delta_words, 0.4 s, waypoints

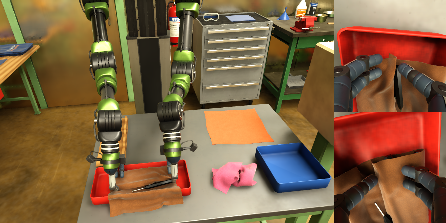R -204 679 609, 0 99 11, 1 -11 99, 36, tips 0 -27 145, 12 25 146, -12 26 146. L -4 678 632, 0 100 -2, 8 -2 -100, 23, tips 0 21 145, 12 -20 147, -12 -20 147. Base. Camera 1560, -2 54 84, 100 4 0

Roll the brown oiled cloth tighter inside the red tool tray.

R left 1 down 2 away 2 tipnear 1 close 36t500521492i500485496m500484496 L right 0 open 1t500500500i500500500m500500500 B500500500
